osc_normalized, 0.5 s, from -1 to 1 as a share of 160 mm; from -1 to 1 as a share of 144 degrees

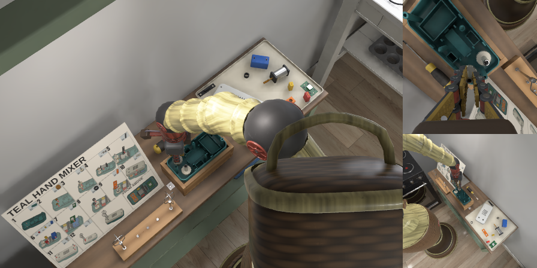R 470 250 148, 1 0 -100, -95 31 -1, 9. Base. Camera -38 339 1439, 39 -13 -91, -33 -94 -1

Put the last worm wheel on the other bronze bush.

[0.003, 0.002, -0.077, 0.000, 0.000, 0.000, 0.91, 0.000, 0.000, 0.000]
